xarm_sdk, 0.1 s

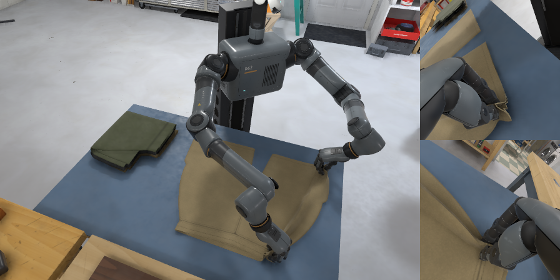R 762 -270 820, -1 0 -100, 84 54 -1, 1, tips 16 34 124, 24 52 125, 6 53 125, -13 48 121. L 540 90 828, -1 1 -100, 62 79 0, 0, tips 15 -36 124, 24 -50 125, 6 -52 125, -13 -48 121. Base. Camera 1059 -613 1701, -67 27 -70, 37 93 0
right.set_servo_cartesian([762.3, -269.6, 820.0, -179.6, -0.4, 122.7])
right.set_gripper_position(11)
right.move_thumb(15.9, 34.4, 124.3)
right.move_index(23.9, 51.7, 125.3)
right.move_middle(5.6, 52.6, 125.1)
right.move_ring(-12.7, 48.1, 120.9)
left.set_servo_cartesian([540.3, 90.2, 827.8, -180.0, -0.6, 141.8])
left.set_gripper_position(0)
left.move_thumb(14.8, -36.0, 124.1)
left.move_index(23.7, -50.1, 124.8)
left.move_middle(5.6, -52.0, 124.8)
left.move_ring(-12.6, -47.9, 121.4)
base.move(0.0, 0.0, 0.0)

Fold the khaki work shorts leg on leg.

right.set_servo_cartesian([761.4, -270.8, 829.4, -179.5, -0.5, 123.2])
right.set_gripper_position(0)
right.move_thumb(22.7, 77.5, 101.5)
right.move_index(21.7, 26.7, 112.6)
right.move_middle(5.6, 39.1, 118.0)
right.move_ring(-12.2, 48.3, 120.5)
left.set_servo_cartesian([539.2, 88.4, 848.0, -180.0, -0.6, 141.7])
left.move_thumb(22.9, -78.6, 100.8)
left.move_index(21.7, -26.2, 111.8)
left.move_middle(5.6, -39.0, 117.6)
left.move_ring(-12.7, -48.2, 121.3)
base.move(0.2, 0.0, 0.0)
